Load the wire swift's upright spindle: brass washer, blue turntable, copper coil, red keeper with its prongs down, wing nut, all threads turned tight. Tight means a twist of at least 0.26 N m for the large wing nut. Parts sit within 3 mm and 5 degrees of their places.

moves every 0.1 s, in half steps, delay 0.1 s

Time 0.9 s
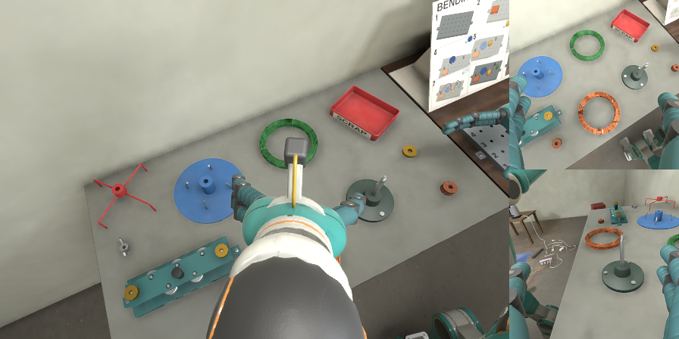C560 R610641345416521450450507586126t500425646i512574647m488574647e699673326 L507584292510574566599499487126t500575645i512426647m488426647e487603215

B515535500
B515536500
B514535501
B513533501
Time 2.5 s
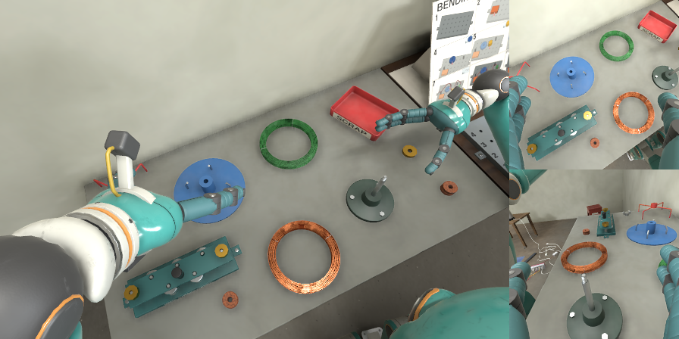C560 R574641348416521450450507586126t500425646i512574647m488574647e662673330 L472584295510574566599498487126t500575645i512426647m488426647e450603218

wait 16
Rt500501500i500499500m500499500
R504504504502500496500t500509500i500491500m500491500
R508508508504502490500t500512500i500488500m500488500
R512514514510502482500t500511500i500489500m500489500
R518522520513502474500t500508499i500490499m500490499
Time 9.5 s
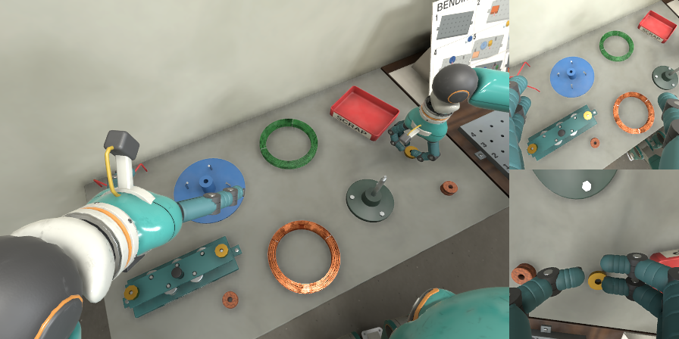C560 R586665359500600501434499575013t500483629i512513631m488513630e659622347 L472584295510574566599499487126t500575645i512426647m488426647e450603218

Rt500504500i500495500m500495500
Rt500504500i500495500m500495500
Rt500504500i500495500m500495500
Rt500496500i500508500m500508500
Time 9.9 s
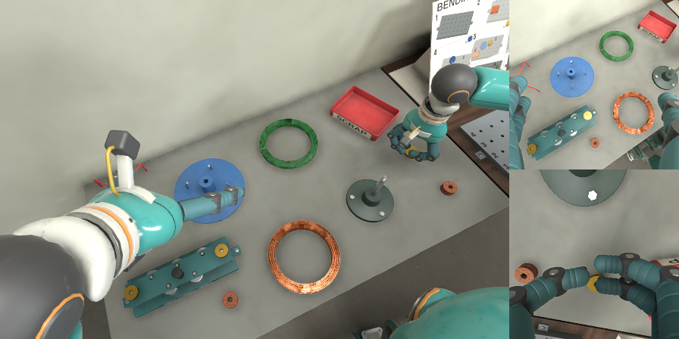C560 R585664358500600500432499573002t500488629i512507631m488508631e658621348 L472584295510574566599498487126t500575645i512426647m488426647e450603218

R504502504500504500500t500486500i500518500m500518500
R510506510500508500500t500478500i500524500m500521500
R520512518500514500500i500519500m500519500
R531518527500522500500
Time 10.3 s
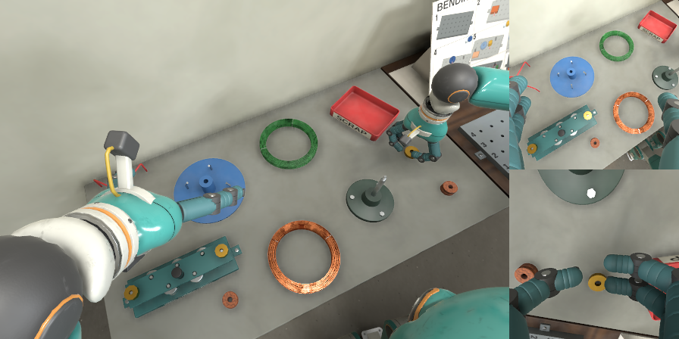C560 R586665359500600500434499575026t500477630i512520631m488520631e659621347 L472584295510574566599498487126t500575645i512426647m488426647e450603218

R541526537500530500500
R547532543500536500500
R547534543500536500500
R543536539500532500500
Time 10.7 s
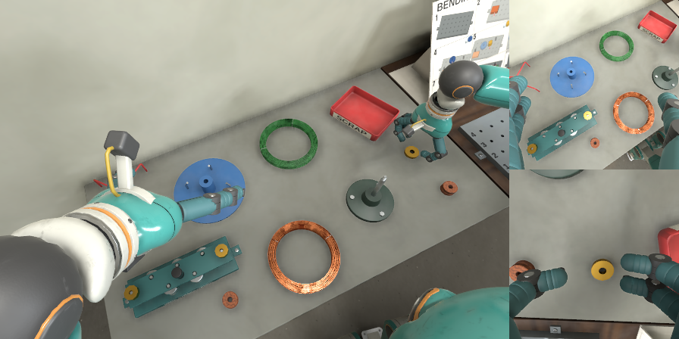C560 R594670366499600500451500587048t500467629i512531631m488532631e665623345 L472584295510574566599498487126t500575645i512426647m488426647e450603218

R535538531500526500500
R524538521500518500500
R512528512502510500500
R504520504
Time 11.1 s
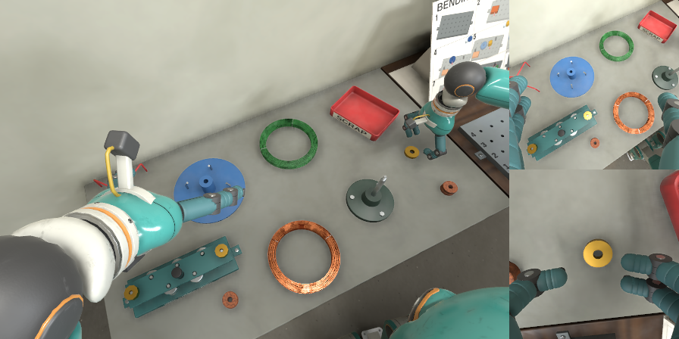C560 R602678373499600500469500595048t500467629i512532631m488532631e670626344 L472584295510574566599498487126t500575645i512426647m488426647e450603218

R498508500500500500500
R498502498
hold
R500500500
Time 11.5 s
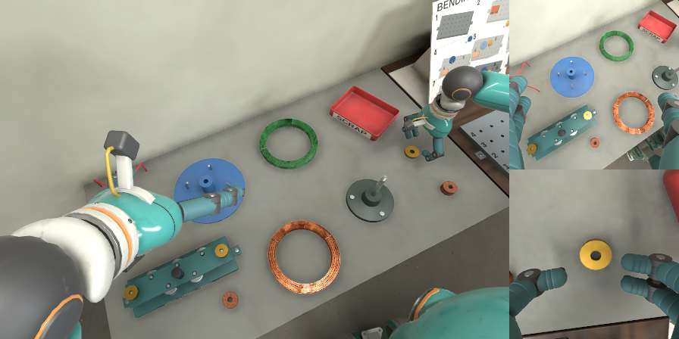C560 R602680374499600500471500596048t500467629i512532631m488532631e670627343 L472584295510574566599498487126t500575645i512426647m488426647e450603218

R500502500
R500512500
R500522500
R500534502
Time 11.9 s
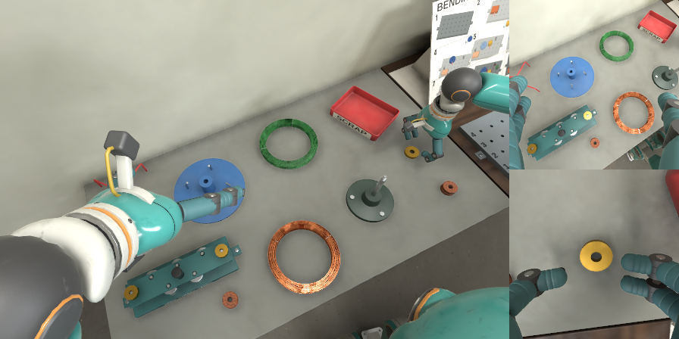C560 R602682374499600500470500596048t500467629i512532631m488532631e671628343 L472584295510574566599498487126t500575645i512426647m488426647e450603218

R500538502
R500534500
R500524498t500505500i500495500m500495500
R500512498e500498500
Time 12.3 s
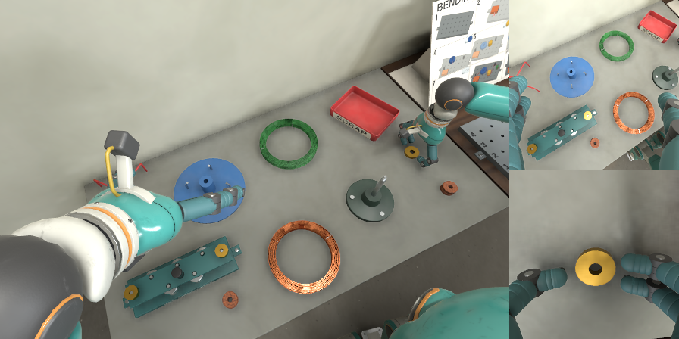C560 R602689374499600500470500596048t500467629i512532631m488532631e670631343 L472584295510574566599498487126t500575645i512426647m488426647e450603218

R500506500i500495500m500495500
Rt500505500i500495500m500495500
Ri500495500m500495500
Rt500504500i500495500m500495500
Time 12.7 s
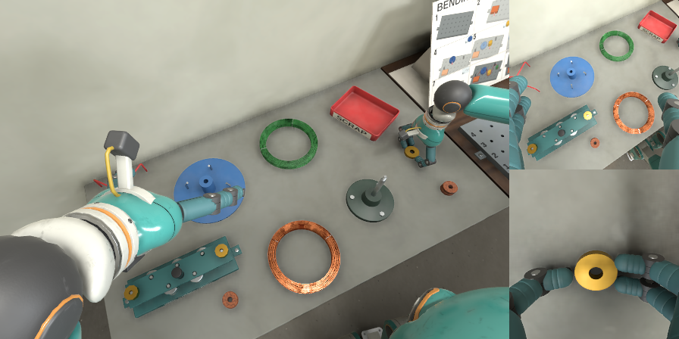C560 R602691374499600500470500596035t500473629i512525631m488526631e671631343 L472584295510574566599498487126t500575645i512426647m488426647e450603218

Ri500495500m500495500
Rt500498500i500499500m500499500
Rt500500499i500499499m500499499
Rt500503498i500498498m500498498
Rt500505498i500497498m500497498
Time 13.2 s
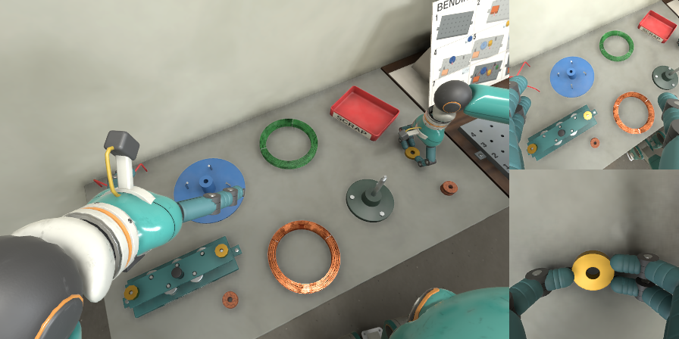C560 R602690374499600500470500596032t500473629i512522631m488523631e671631343 L472584295510574566599498487126t500575645i512426647m488426647e450603218

R500498500
R500492500t500505498i500495499m500496499
R500486500
R498480500t500505498
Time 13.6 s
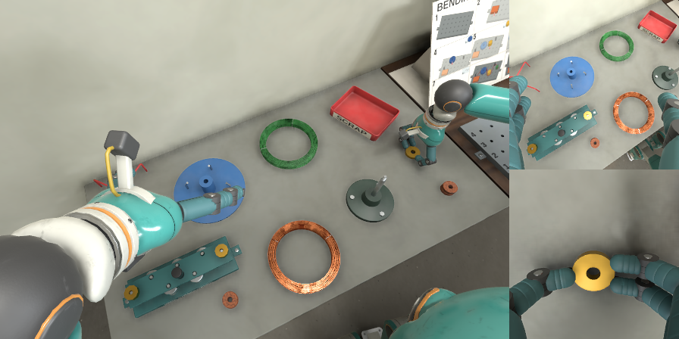C560 R602690374499600500470500596030t500475629i512522631m488522630e671631343 L472584295510574566599498487126t500575645i512426647m488426647e450603218

R496472498t500506498m500496499
R492462492500494500500i500495498
R484452482500486500500
R469442471500474500500
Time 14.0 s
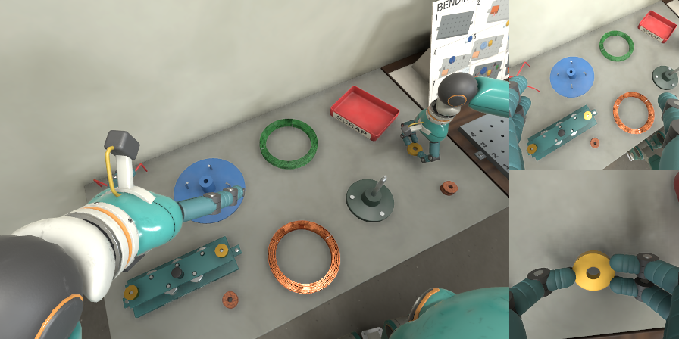C560 R601683372499600500467500595030t500475629i512522631m488522630e670629343 L472584295510574566599498487126t500575645i512426647m488426647e450603218

R457438457500466500500
R447436447500456500500
R441436439500450500500
R437438437500448500500
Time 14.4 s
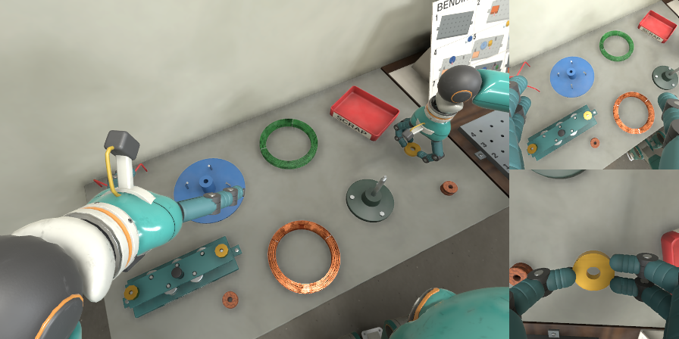C560 R591669363499600501442499582030t500475629i512522631m488522630e665624346 L472584295510574566599498487126t500575645i512426647m488426647e450603218

R437438437498448500500e442454513
R437438435498448500500e440440509
R437440437500450500500e438440505
R441450439500452500500e440448501
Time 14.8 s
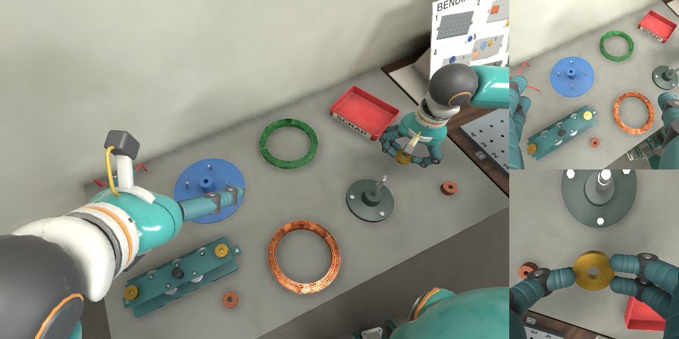C560 R577656349499600500416499554030t500475629i512522631m488522630e653615348 L472584295510574566599499487126t500575645i512426647m488426647e450603218

R447460445498456500500e440462499
R455480455498464500500
R467500469498474500500
R482512484500486502500
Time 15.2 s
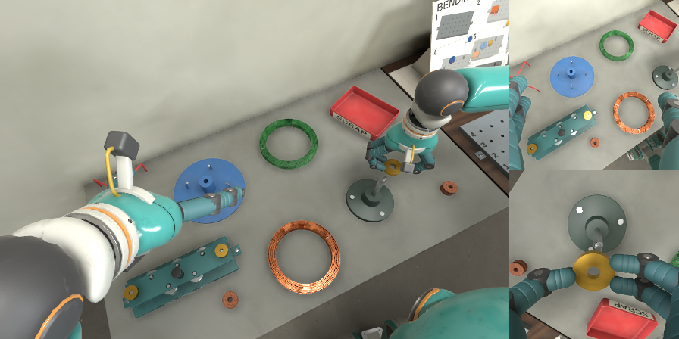C560 R567650337500600500403500526030t500475629i512522631m488522630e640607349 L472584295510574566599498487126t500575645i512426647m488426647e450603218

R494516494
R500512498
hold
hold
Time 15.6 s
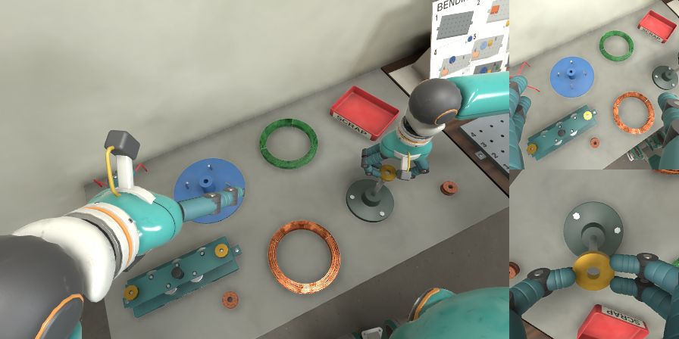C560 R565652336499600500402499522030t500475629i512522631m488522630e638609349 L472584295510574566599499487126t500575645i512426647m488426647e450603218

R502500502
R502506502496500498500
R502514502492500498500
R500522500492500498500
R500524500
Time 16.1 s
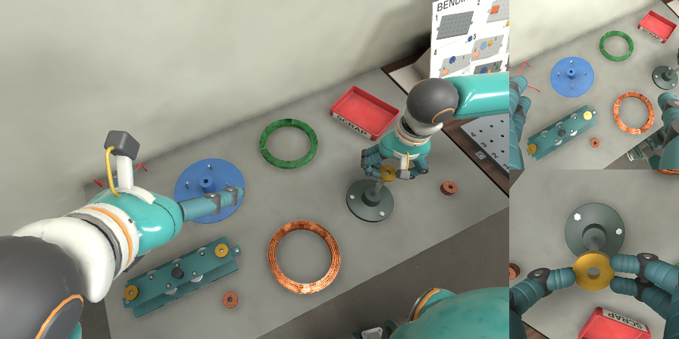C560 R565653336500600497403501522030t500475629i512522631m488522630e638610349 L472584295510574566599498487126t500575645i512426647m488426647e450603218

R500526500
R500528500
R500538500
R500546498
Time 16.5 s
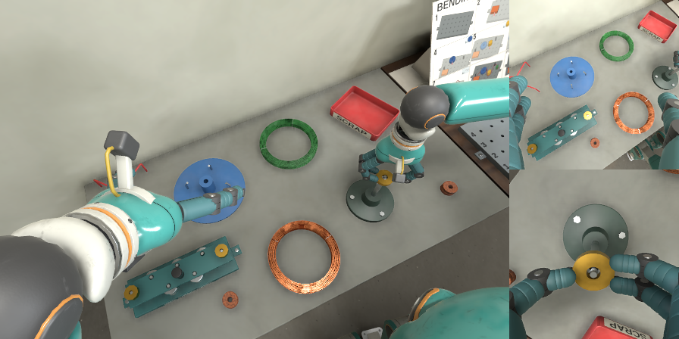C560 R566659336500600495403501522030t500475629i512522631m488522630e638614349 L472584295510574566599498487126t500575645i512426647m488426647e450603218

R500552500
R500554500
R500550500
R500542500
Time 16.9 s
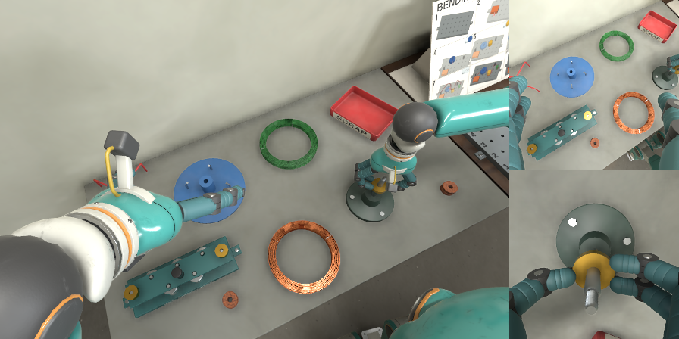C560 R566670336501600495403502522030t500475629i512522631m488522630e639620350 L472584295510574566599498487126t500575645i512426647m488426647e450603218

R500528500
R500516500
R500508500
hold
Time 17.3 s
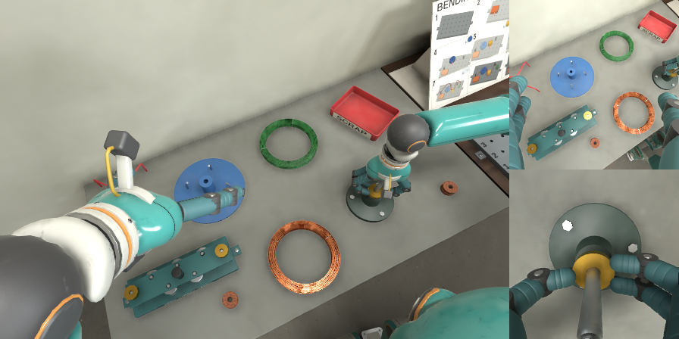C560 R565677336500600495403501522030t500475629i512522631m488522630e639624350 L472584295510574566599498487126t500575645i512426647m488426647e450603218

Ri500494497m500496499
hold
Rt500504499i500495498m500497500 L500502500t500496500i500504500m500504500
R500500500500498500500t500501500i500498500m500499500 L498508504500502500500t500488500i500512500m500512500
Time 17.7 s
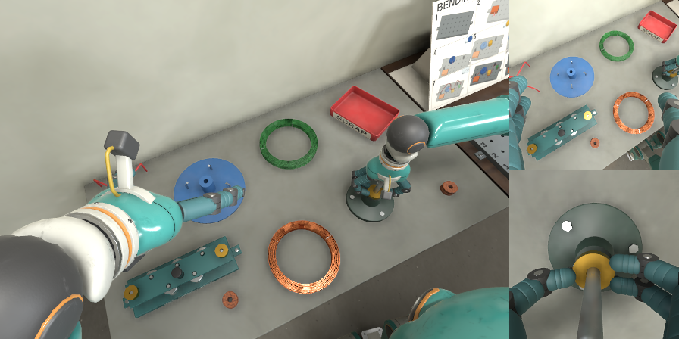C560 R565677336500600495403501522030t500475630i512522631m488522630e639624350 L472584295510574566599498487126t500575645i512426647m488426647e450603218

Rt500499500i500501500m500501500 L496518510502504500500t500488500i500512500m500512500
R500500500500498500500t500498500i500503500m500502500 L492534520504506498500t500490500i500511500m500511500
Rt500496500i500504500m500504500 L489552530506508498500t500493500i500511500m500511500
Rt500492500i500510500m500509500 L483572542508512496500t500494500i500511500m500511500
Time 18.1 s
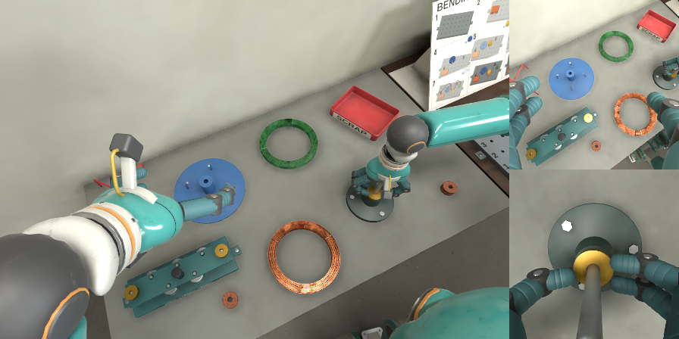C560 R565677336500600495402501521032t500474630i512522631m488523631e639624350 L471588298512573567599498484106t500562646i512439647m488439647e449606217

R500498500t500494500 L481586548510516496500t500495500i500511500m500511500
R500490500 L479596554512518496500t500494499i500511498m500511498
R500478502 L479600556512518496500t500493500i500511494m500511494
R506462508498506502500 L479600556512518496500t500492500i500512489m500512489e500544486
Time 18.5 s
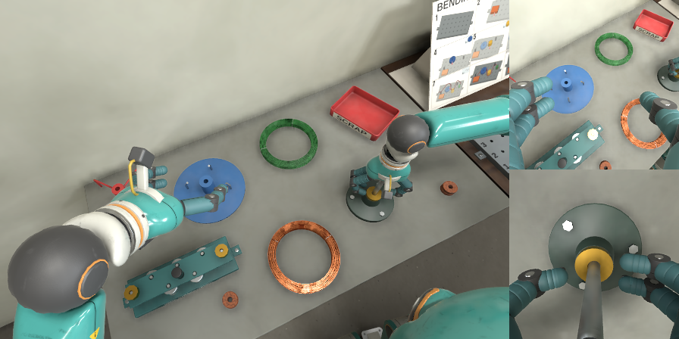C560 R565676336500600495402501521047t500467630i512531631m488531631e639624350 L467606308521568570596497474085t500555646i512452646m488452646e447618214

R514450516496512504500e526472499 L477600559512520496500t500491499i500512486m500512486e500536490
R529442535490524508500e548470497 L477602559512518496500t500491495i500504493m500504493e500530500
R543438553486536512500e570476492 L479600558514518496500t500491491i500503494m500503494
R558442569480546516500e588484486 L479600558514518496500t500491488
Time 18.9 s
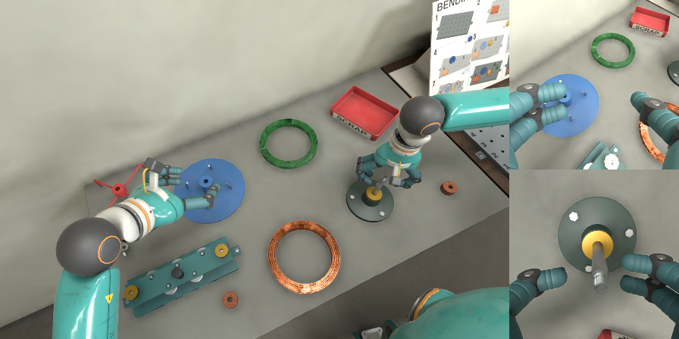C560 R568666340496600492405499530048t500467630i512532631m488532631e645618350 L462627321533561572592497460060t500544644i512467633m488467633e447626213

R568444578478554518500 L479600558512518496500t500493492
R572446582476558519500 L477602559510518496500t500497495e497554552
R570448582476558519500 L479600556512518496500t500498496
R564450577480554518500 L483594550510516498500t500498497
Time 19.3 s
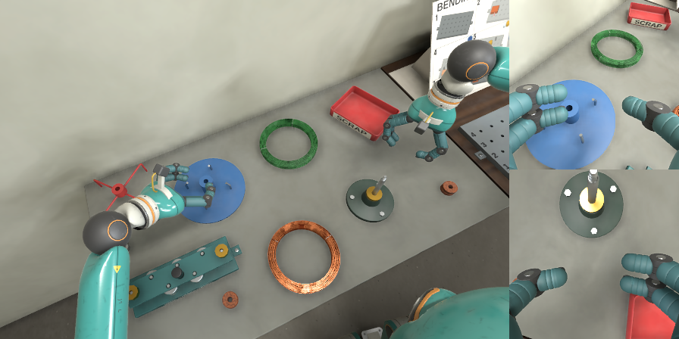C560 R582654356478596481424495564048t500467630i512532631m488532631e664615346 L457648334545553572585498448049t500535633i512468630m488468630e446634220

R560456569482548516500 L487586542508512498500t500499502i500503500m500503500
R549464555484540512500 L491572532506510498500t500500501i500501500m500501500
R537472543488532510500 L493562524504506500500t500499500
R525482527492522506500 L494544512t500499497i500499500m500499500
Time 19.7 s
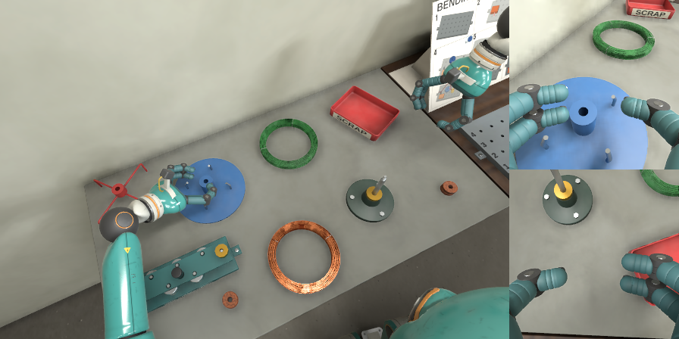C560 R594644371459589480452498588048t500467630i512532631m488532631e675614341 L454667343554547570580499439047t500534632i512470630m488470630e449649233

R516490518496512504500 L498528504500500500500
R506494508 L500512500
R502498502500502500500 L500504500500500500500
hold
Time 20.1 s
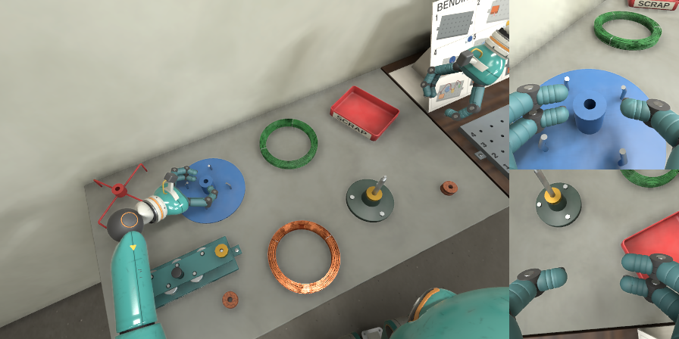C560 R598641375454587481462500592048t500467630i512532631m488532631e678614339 L454673345554547570579500438046t500533629i512469630m488469630e450653235

hold
L502508504
L504518510500498500500
L506530514
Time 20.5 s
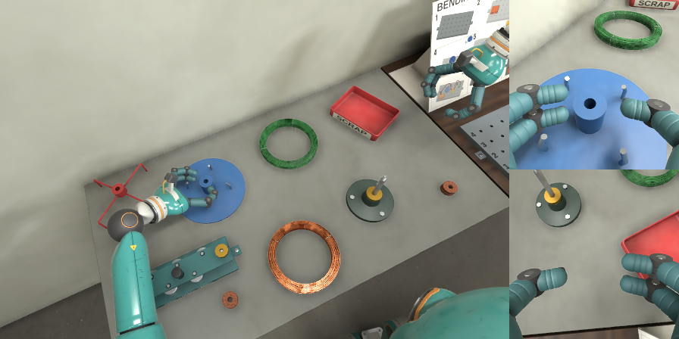C560 R598641375454587481463500593048t500467630i512532631m488532631e678613339 L454674345554547570579500438046t500533629i512469630m488469630e451654235

L506534514500496500500
L504532508
L502524502t500497500i500504500m500504500
L500514500t500496500i500505500m500505500
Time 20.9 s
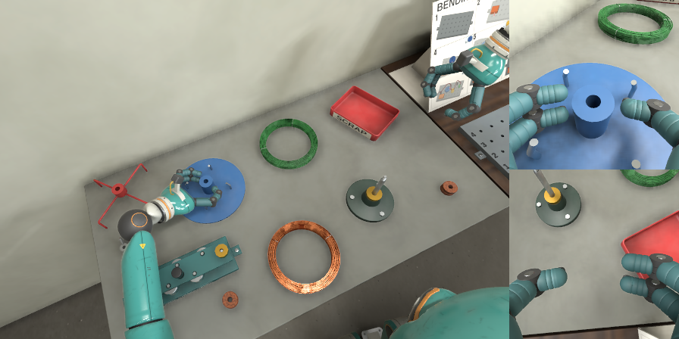C560 R598641375454587481462500593048t500467630i512532631m488532631e678613339 L455681348553547571580500440046t500533629i512469630m488469630e452657237

L500506500t500496500i500505500m500500501
L500504500t500494500i500505500m500498500
L500504500500500500500i500505500m500498500
Li500500501
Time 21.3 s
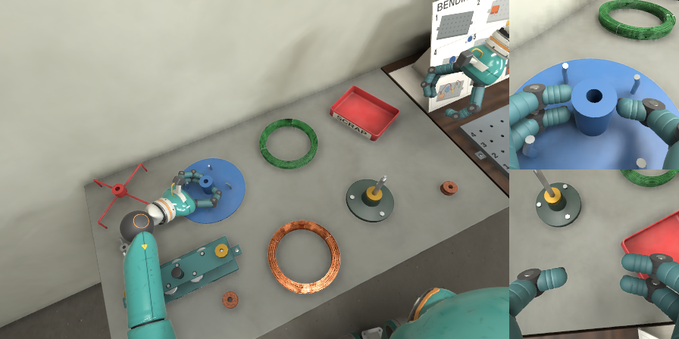C560 R598641375454587481462500593048t500467630i512532631m488532631e678613339 L455682348553547571580501440039t500528629i512474630m488470631e452658237

Lt500502500i500501500m500501500
Lt500496498i500505498m500506498
Lt500490495i500511495m500511496
Lt500486493i500514494m500513495
Lm500510497
